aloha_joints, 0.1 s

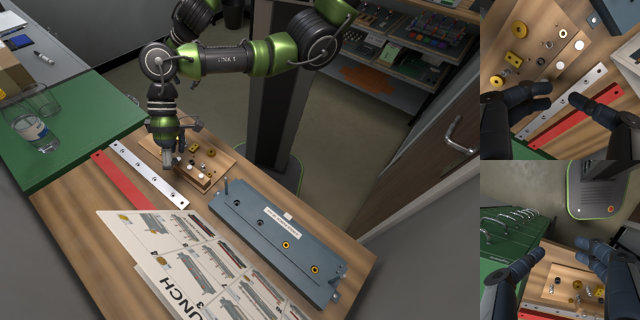R joints 1 -52 134 -41 -82 -88, 147 -295 103, 0 0 -100, -5 100 0, 42, tips 0 -30 146, 12 29 147, -12 29 146. L joints -54 20 76 -38 -84 -107, 444 -171 103, 0 0 -100, 95 31 0, 20, tips 0 19 130, 12 -18 131, -12 -18 131. Torso joints 767. Base. Camera 733 97 604, -55 -17 -82, -33 95 2
[-0.950, 0.352, 1.319, -0.667, -1.459, -1.869, 0.16, 0.000, 0.019, 0.130, 0.012, -0.018, 0.131, -0.012, -0.018, 0.131, 0.018, -0.905, 2.346, -0.710, -1.427, -1.538, 0.33, 0.000, -0.030, 0.146, 0.012, 0.029, 0.147, -0.012, 0.029, 0.146, 0.767, 0.000, 0.000, 0.000]

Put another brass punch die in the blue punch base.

[-1.052, 0.442, 1.097, -0.676, -1.352, -1.791, 0.16, 0.000, 0.019, 0.130, 0.012, -0.018, 0.131, -0.012, -0.018, 0.131, 0.020, -0.905, 2.346, -0.710, -1.426, -1.539, 0.33, 0.000, -0.030, 0.146, 0.012, 0.029, 0.147, -0.012, 0.029, 0.146, 0.767, 0.000, 0.000, 0.000]
